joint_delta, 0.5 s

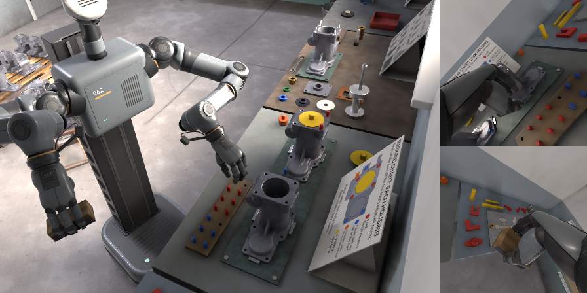R joints 31 105 -9 126 82 -80 62, 519 -360 379, 0 -1 -100, 94 -34 0, 42, tips 16 15 124, 26 73 125, 6 73 124, -15 73 120. L joints 46 52 -55 126 26 -87 74, 559 97 178, 11 4 -99, -99 -2 -11, 20, tips 17 -29 123, 25 -65 125, 6 -65 124, -13 -40 66. Torso joints 651. Base. Camera 1148 -450 1040, -56 48 -67, 70 71 -7

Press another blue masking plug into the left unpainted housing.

R500500500501500500501485t504535491i498483496m500489496r501496499 L516299371381376380696501t500500500i500500500m500501500r500500500 T501 B500500500
